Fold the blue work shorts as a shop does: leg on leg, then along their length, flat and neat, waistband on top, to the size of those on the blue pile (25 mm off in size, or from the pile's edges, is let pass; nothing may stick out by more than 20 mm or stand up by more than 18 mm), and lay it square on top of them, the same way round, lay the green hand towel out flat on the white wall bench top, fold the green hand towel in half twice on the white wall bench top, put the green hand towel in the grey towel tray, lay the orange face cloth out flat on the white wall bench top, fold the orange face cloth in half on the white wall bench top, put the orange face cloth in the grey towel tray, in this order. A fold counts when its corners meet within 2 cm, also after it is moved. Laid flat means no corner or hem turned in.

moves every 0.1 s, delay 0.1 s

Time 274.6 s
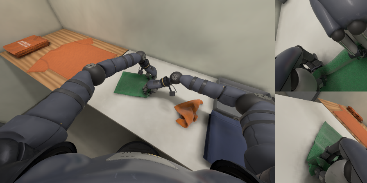C554 R518636344475597503404475512003t516542621i520559624m504560624r488557621l472559610e608578289 L523636379488598516402486513002t516456621i521438624m504439624r487440622l472438609e452569322 E506554

Rt503526487i500482493m500492497r500498500l501498500 Lt503476488i499517494m500508497r500502500l500502500
Li500518494
R499502500m500491497r500498500
Rl500499500 L498505502t504476487m501509497r500502500l500501500
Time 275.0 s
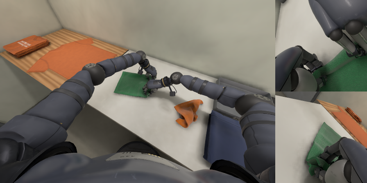C554 R518636344474597503404474512002t517542621i521559625m504559624r488556622l473557610e608578289 L523636379488598516402486513002t516456621i521438625m503439625r487442622l472441609e452569322 E506554

R499503500t503527486r500498500 Li499519493
Ri499481492l500499500 Lt503475486m501509496l500501500
Rm501491496
Rl500499500 L497505502
R499499500 L497501502500500504500
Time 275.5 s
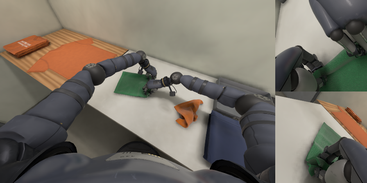C554 R518636344474597503404474512002t517542622i523559625m504559625r488555622l473556610e608578289 L523636379488598516402486513002t516456621i520439625m504440625r487443622l472442609e452569322 E506554

R498493500 L497495502501500508500
R497487500m500490496 L498489502501500509500m501509496
R497483501 L498484501501500507500i500519493l500501500
R496482500500500499500 L497483501t503481491i500516495m500507497
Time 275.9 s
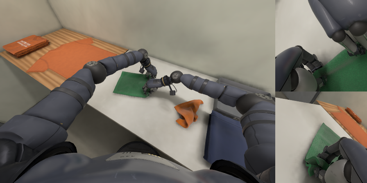C554 R517632344475597503404474513002t518542622i523559625m505559625r488555622l473556610e608575289 L522633379479596516404476513002t516456621i520439625m504440625r487444622l472442609e455564322 E506554

R494483500500500497500r500498500 L495483501500500500500t502488495i501511497m500505498
R493484501500500497500 L493484501500500498500t501491497i501509498m500504499r500501500
R493484502500500498500 L493484501500500497500
R493484501499500498500 L493484502499500497500i499510497
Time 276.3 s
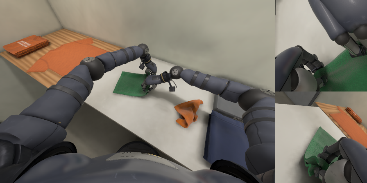C554 R515625344478597503403478513002t517542622i523559625m504559625r488554622l473556610e608571292 L520626379479596517404477513003t516457622i521439626m504440625r487444622l472443609e451561323 E506554

R492484501500500497500e495485509 L493484501499500498500m500505498
R492485502500500497500e494486509 L492485501500500498500
R491486502499500497500l500499500e493487509 L491486502500500497500r500501500l500501500
R490486502499500497500t502528485i497481492e492487509 L490486502499500496500
